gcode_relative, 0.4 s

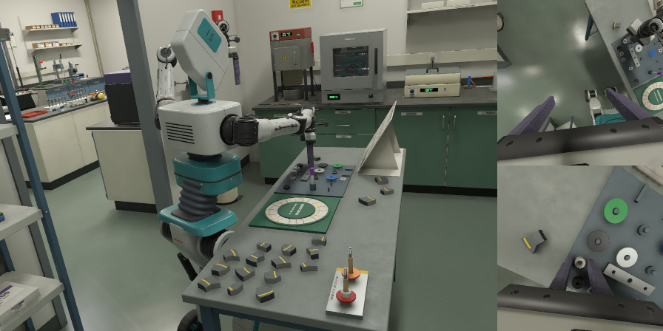R 626 -97 845, -1 0 -100, -75 -66 1, 38. L 438 243 1277, 0 0 -100, 0 -100 0, 128. Base. Camera -933 -1236 1519, 66 67 -32, 69 -72 -10

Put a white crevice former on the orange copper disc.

T1 G91 G1 X-0.9 Y0.0 Z-1.9 A0.0 B0.0 C0.0 S19.8
